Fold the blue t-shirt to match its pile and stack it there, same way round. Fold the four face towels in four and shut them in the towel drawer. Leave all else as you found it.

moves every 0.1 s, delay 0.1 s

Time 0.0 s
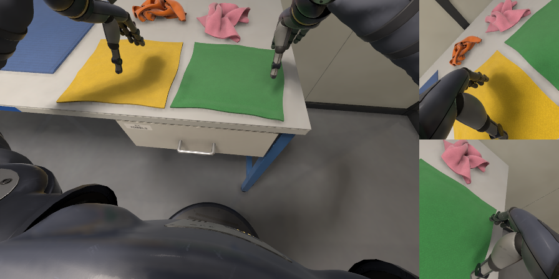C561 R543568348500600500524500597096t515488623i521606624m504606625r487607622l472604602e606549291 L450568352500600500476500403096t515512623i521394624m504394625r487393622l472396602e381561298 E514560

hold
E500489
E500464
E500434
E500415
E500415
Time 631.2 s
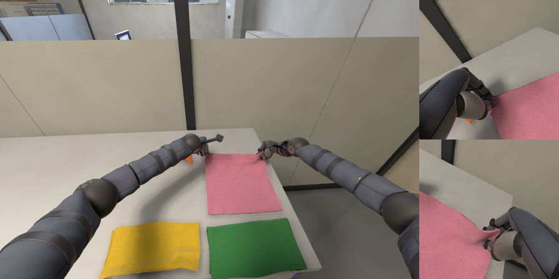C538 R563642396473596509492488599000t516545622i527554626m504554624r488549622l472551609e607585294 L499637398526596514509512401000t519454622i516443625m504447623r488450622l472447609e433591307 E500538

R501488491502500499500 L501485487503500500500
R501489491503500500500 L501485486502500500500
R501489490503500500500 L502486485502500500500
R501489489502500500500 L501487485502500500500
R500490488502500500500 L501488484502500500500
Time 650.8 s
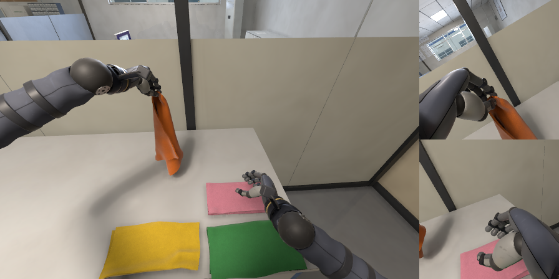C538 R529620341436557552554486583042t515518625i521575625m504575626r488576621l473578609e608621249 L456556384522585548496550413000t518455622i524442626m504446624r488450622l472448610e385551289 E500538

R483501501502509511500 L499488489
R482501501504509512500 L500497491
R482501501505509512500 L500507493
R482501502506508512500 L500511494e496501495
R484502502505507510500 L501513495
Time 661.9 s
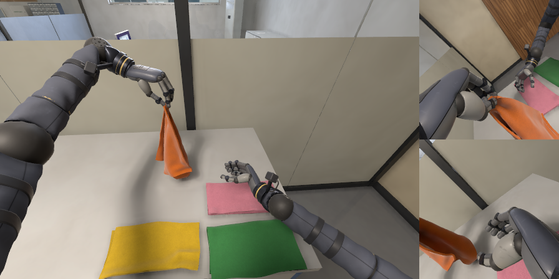C538 R517623358408522533533501594042t515518625i521575625m504575626r488576621l473578609e608616262 L465562376535594499406535505000t519454622i524442626m504448623r488450622l472448610e414552309 E500538

hold
hold
hold
hold
hold
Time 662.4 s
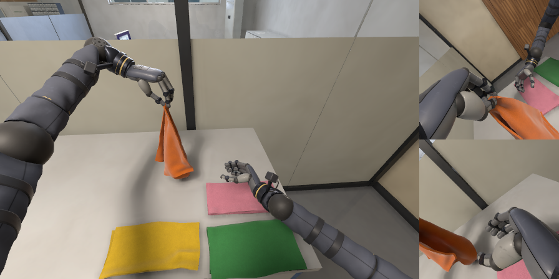C538 R517623359408522533533501594042t515518625i521575625m504575626r488576621l473578609e608617262 L465562376535594499406535505000t519454622i524442626m504448623r488450622l472448610e414552309 E500538

hold
hold
hold
hold
hold
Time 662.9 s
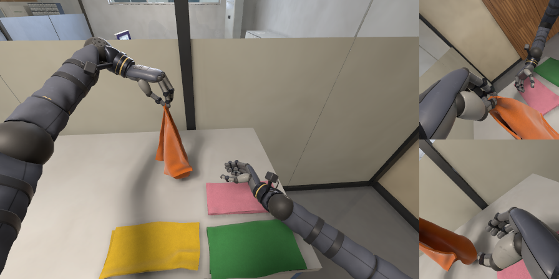C538 R517623359408522533533501594042t515518625i521575625m504575626r488576621l473578609e608617262 L465562376535594499406535505000t519454622i524442626m504448623r488450622l472448610e414552309 E500538

hold
hold
hold
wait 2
R497500500500498500500
R494501501501496501500t500501500i500499500m500499500r500499500l500499500
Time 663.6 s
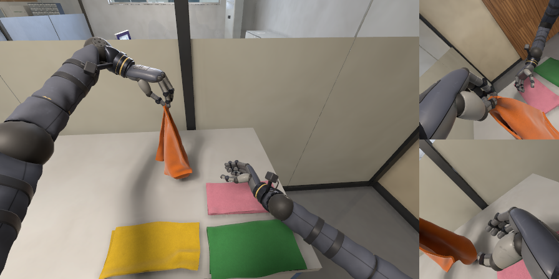C538 R517623359408522533533501594042t515518625i521575625m504575626r488576621l473578609e608617262 L465562376535594499406535505000t519454622i524442626m504448623r488450622l472448610e414552309 E500538

R491501502501493501500
R487501502500491502500r500499500l500499500
R484502503500490502500t500501500i500499500m500499500
R481502503500490502500t500501500r500498500l500498500
R480501504501491502500t501506499i500497500m500498500
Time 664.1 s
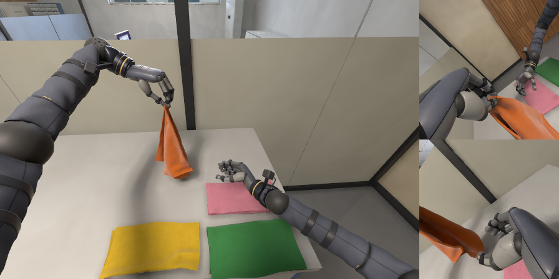C538 R511624359404519520520500598040t515519625i521574625m504574626r488575621l473577609e608612269 L465562376535594499406535505000t519454622i524442626m504448623r488450622l472448610e413552309 E500538

R480501503500493501500t500501500i501500500m500499500
R480501502500496500500t500505499i500498499m500498499
R480500502t500499500i500499500m500499500
R479499502t500499500i500499500
R479499502500500500500i500501500
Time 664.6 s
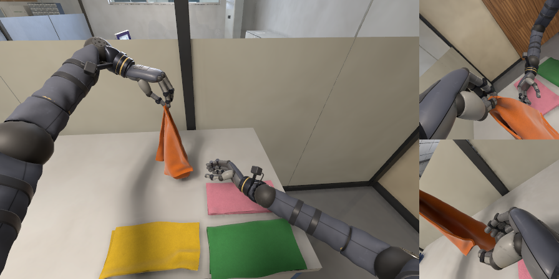C538 R500625360402517509510500600033t515523624i521572625m504572625r488573621l473575609e603611278 L465562376535594499406535505000t519454622i524442626m504448623r488450622l472448610e413552309 E500538

R479500502
R479500502
R479499502
R480500502e484504507
R483500501e487503506
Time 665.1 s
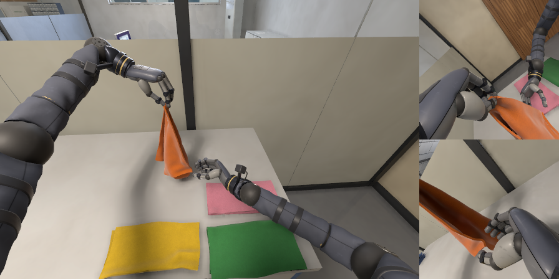C538 R488624361402517509509500600036t515522624i521573625m504572625r488573621l473575609e593614281 L465562376535594499406535505000t519454622i524442626m504448623r488450622l472448610e414552309 E500538

R486500501e488503504 Le499496499
R489500501e490502503
R492499500
R496500500
hold
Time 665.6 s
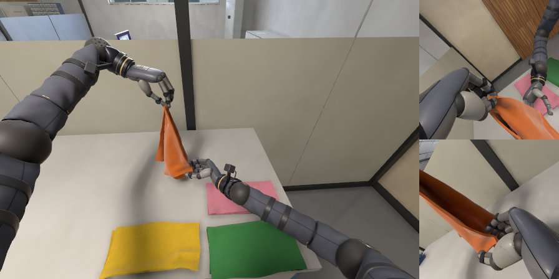C538 R481625362402517509509500600036t515522624i521573625m504572625r488573621l473575609e588616284 L465562376535594499406535505000t519454622i524442626m504448623r488450622l472448610e413551309 E500538

hold
hold
R500500499t500501500m500499500r500498500l500498500
R501500498t500508499i500497500m500497499r500496500l500495500
Rt500504500m500496500
Rt500503500i500497500m500495500r500496500l500496500
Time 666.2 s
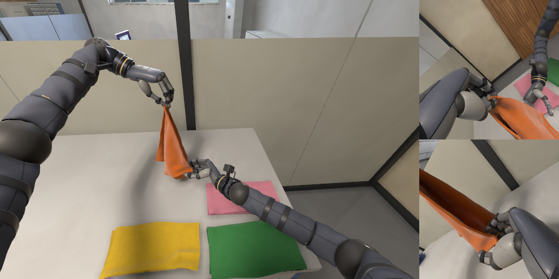C538 R481625362402517509510500600033t515524624i521572625m504571625r488571621l472573609e587616283 L465562376535594499406535505000t519454622i524442626m504448623r488450622l472448610e413551309 E500538

R500499499t500501500i500497500r500497500l500497500
R500499498t500503500i500497500m500496500r500496500l500496500
R501500498i500497500r500496500
Rt500503500i500497500
Ri500497500
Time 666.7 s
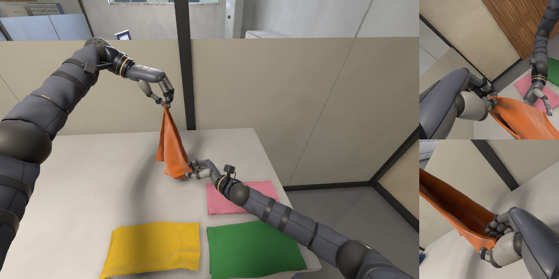C538 R481625361402517509510500600022t515529624i521567625m504564625r488565621l472567609e588616283 L465562376535594499406535505000t519454622i524442626m504448623r488450622l472448610e413551309 E500538

Rt500504499i500499500m500498499r500498500l500497500
Rt501514496i500494498m500495498
Rt500502500i500497500m500498500
Ri500498501
Rt499493502i500502501m500502501r500499500
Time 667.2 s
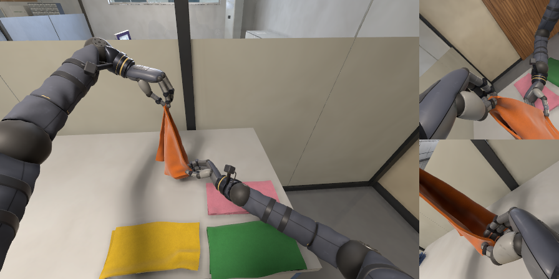C538 R481625361402517509510500600008t516538622i521561624m504560624r488562621l472563609e588616283 L465562376535594499406535505000t519454622i524442626m504448623r488450622l472448610e413551309 E500538

Rt500506498i500498499m500498499r500496500l500496500
Rt500501501i500497500m500497500r500498500l500498500
Rt500503500i500498500m500499500r500497500l500497500
R500500499t501511496i500494498m500497499r500497500l500498500
Rt500501500i500499500m501500500r500498500
